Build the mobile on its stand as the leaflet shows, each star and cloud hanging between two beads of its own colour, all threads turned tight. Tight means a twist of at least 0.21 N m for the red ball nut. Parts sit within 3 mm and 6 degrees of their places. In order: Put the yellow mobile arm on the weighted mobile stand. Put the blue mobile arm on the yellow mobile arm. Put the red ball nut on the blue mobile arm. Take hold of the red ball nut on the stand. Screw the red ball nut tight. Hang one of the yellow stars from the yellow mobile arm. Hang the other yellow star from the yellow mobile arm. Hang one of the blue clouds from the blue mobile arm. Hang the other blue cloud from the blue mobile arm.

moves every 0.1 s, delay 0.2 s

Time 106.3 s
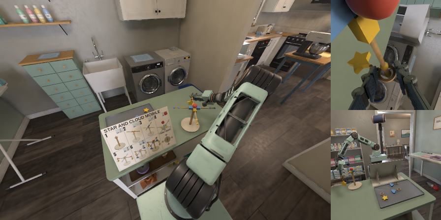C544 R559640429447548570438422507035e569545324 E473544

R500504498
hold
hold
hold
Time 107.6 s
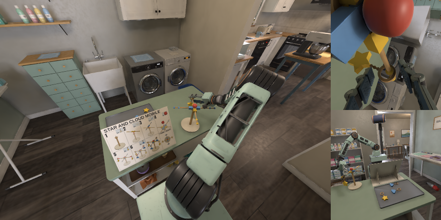C544 R559641427447548569438422506053e569545323 E473544

R506490492
R509475487500500499500e492479489
R506462487499500496500
R490455497497499490500
R471459510495499485500
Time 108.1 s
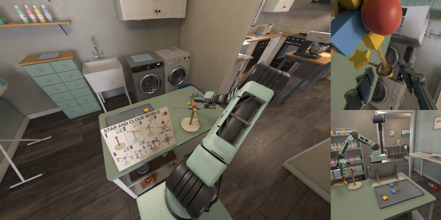C544 R561637424447549570437422507053e568540321 E473544

R458476520492498480500
R451492524491497476500
R449499526491497475500
R451501524490497477500
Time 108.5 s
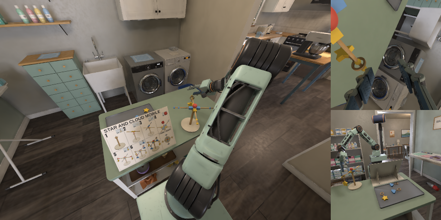C544 R552621427458564564423438511053e550524318 E473544

R451501524490496477500
R452501524489495477500
R453501522489495479500
R458501520490496481500
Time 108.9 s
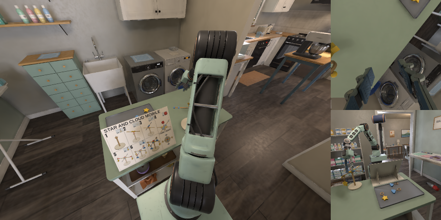C544 R531621438480584551406470513053e524522327 E473544

R470501514492497486500
R484501508495498493500
R495501503498499497500
R499501500500500499500
